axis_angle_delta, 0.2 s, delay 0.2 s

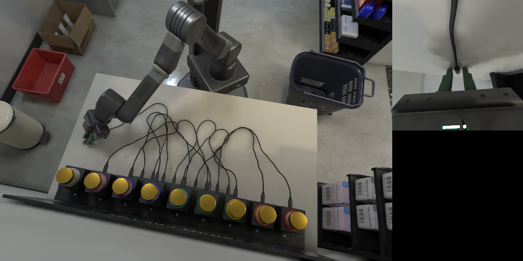R 212 -737 17, 5 -70 -71, 100 6 0, 21. Base. Camera 662 -495 882, -30 17 -94, 47 88 1

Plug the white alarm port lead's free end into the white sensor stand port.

position: 0.0 0.0 0.0; gripper: 0.0
base: 0.0 0.0 0.0
